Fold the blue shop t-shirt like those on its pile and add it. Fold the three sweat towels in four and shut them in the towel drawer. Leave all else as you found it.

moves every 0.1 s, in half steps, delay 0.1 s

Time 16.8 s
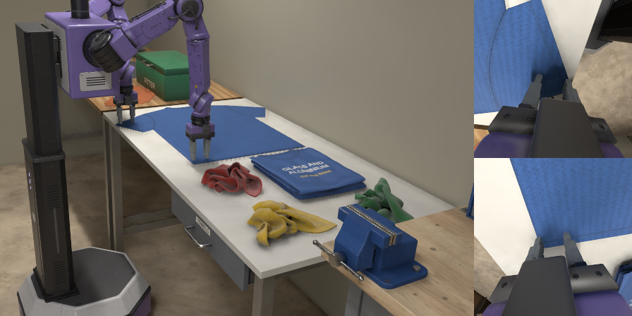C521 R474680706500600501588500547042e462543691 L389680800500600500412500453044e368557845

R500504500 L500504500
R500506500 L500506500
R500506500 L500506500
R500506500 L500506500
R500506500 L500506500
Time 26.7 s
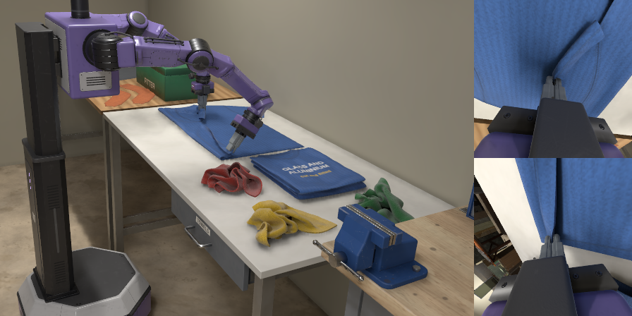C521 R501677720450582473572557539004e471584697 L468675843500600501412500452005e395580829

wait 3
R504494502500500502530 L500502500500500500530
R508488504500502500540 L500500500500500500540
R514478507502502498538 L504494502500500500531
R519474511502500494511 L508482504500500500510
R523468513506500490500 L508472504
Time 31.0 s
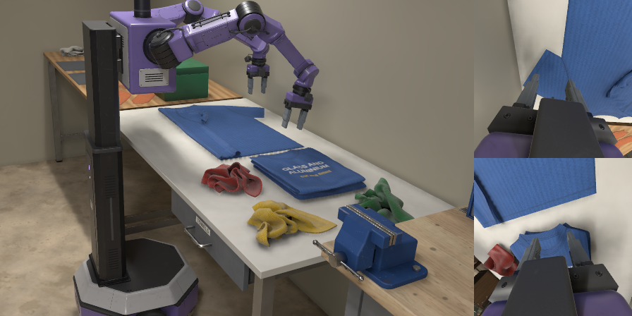C521 R559656733483598494591518536055e513552698 L530656855500600501407500463055e453567851

R513518559504492490500 L505536522500528500500
R519528569505490488489 L507548528500534500500
R522540573505490486500 L511556529498538500500
R525546569505490486496 L511560525498540500500
R523554561505490486500 L509560520500536500485
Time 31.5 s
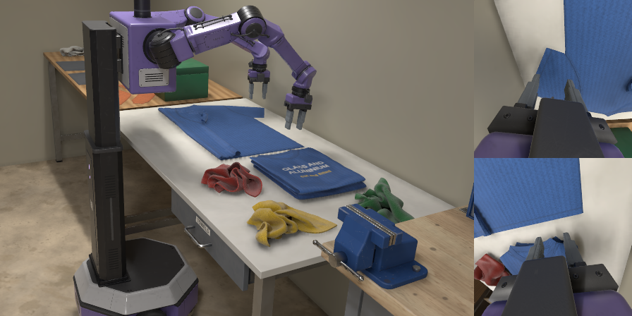C521 R563662747492600496590509543037e514558707 L532665860499600500401499485052e456577850

R523560553505490488500 L509560514500532498484
R520570545506492490500 L507562512500524498500
R522580537506496492500 L506564510500516498500
R517576527504498494500 L506556506500510500500
R513562517504498494500 L504544504502506500500
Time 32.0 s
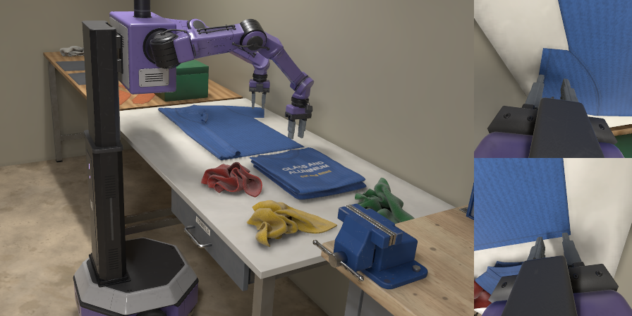C521 R567676756498600499588502547037e515572715 L533678862500600499400500502036e458590845

R508538508
hold
L498502500
hold
hold
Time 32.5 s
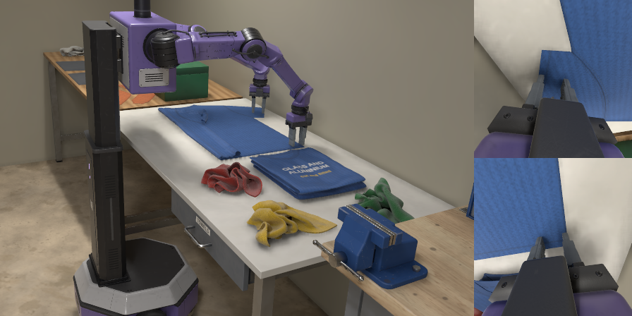C521 R568681757500600500588500548037e515576716 L533681862500600500400500504036e459593843

hold
R500502500 L500500500
R498504500 L500502500
R498506500 L500506500
R500508500 L500508500
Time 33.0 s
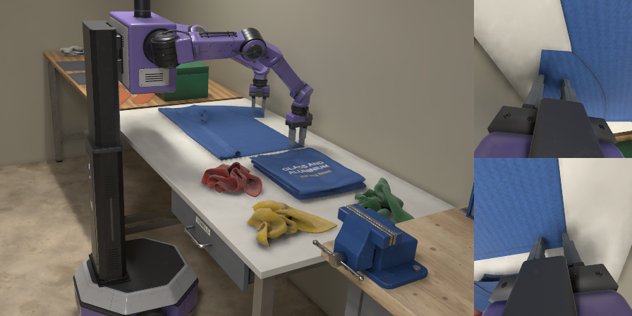C521 R568682757500600500588500548037e515576716 L533682862500600500400500504036e459594843

R500508500500500500497 L500508500
R500508500 L500508498
R500508500 L500508498
hold
hold
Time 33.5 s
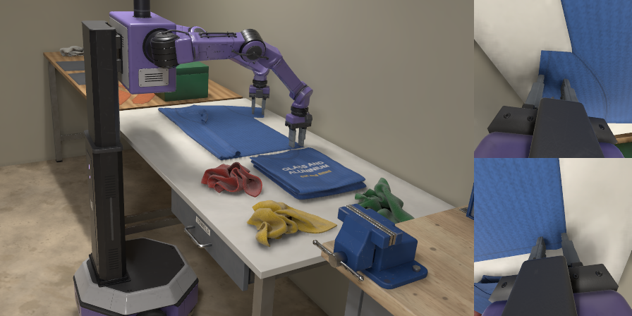C521 R568682757500600500588500548034e515577716 L533683862500600500400500504036e459595842

R500506500
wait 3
R500508500
R500508500500500500497 L498508500498502500495
R498508498
R498506498500500500496 L496506500500502500492
R496506498 L494506500500500502500
